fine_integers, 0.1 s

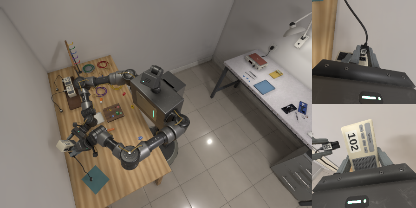R 677 -171 313, 95 19 -23, 18 -98 -9, 70. L 680 -71 360, 82 -24 -53, 55 3 84, 22. Base. Camera 535 501 1450, -39 -40 -83, -74 67 3
67657,-17121,31262,-23252,-1290,-18305,6982,67958,-7091,36008,16314,14715,6415,2191,0,0,0

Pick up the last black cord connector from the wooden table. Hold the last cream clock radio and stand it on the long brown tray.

67619,-17112,31366,-23223,-1290,-18338,5981,67926,-7079,36044,16313,14710,6422,0,27,1,-3
